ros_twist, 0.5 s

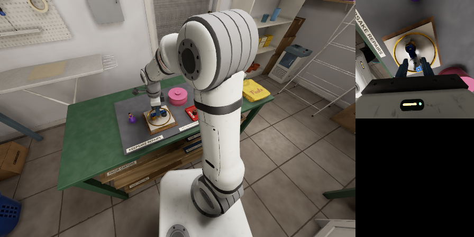R 468 225 96, 0 -1 -100, 99 11 0, 36. Camera -1 145 603, 62 -5 -78, -7 -100 0

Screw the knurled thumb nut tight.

twist: {linear: {x: 0.000, y: 0.000, z: 0.001}, angular: {x: 0.01, y: 0.01, z: 2.03}}
gripper: {position: 0.036}
